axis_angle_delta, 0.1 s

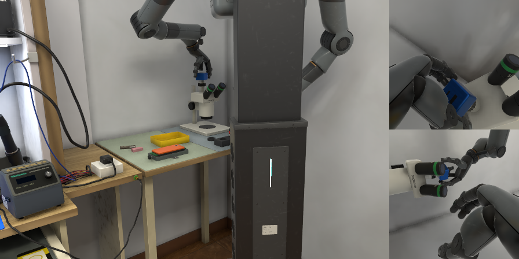R 428 -5 961, 90 -21 -38, 43 60 68, 60, tips 16 8 124, 27 85 125, 6 85 125, -13 40 66. L 610 181 1040, -9 10 -99, -70 70 13, 73, tips 17 -2 123, 28 -91 124, 6 -92 125, -13 -40 66. Base. Camera -1078 252 1178, 97 -2 -24, -2 -100 -2

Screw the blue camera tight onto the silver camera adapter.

right position: 0.0 0.0 0.0; thumb: 0.0 0.0 0.0; index: 0.0 0.0 0.0; middle: 0.0 0.0 0.0; ring: 0.0 0.0 -0.1
left position: 0.0 -0.1 0.0; rotation: -0.02 -0.01 1.00 26.5; thumb: 0.0 0.0 0.0; index: 0.0 0.0 0.0; middle: 0.0 0.0 0.0; ring: 0.0 0.0 -0.1
base: 0.0 0.0 0.0
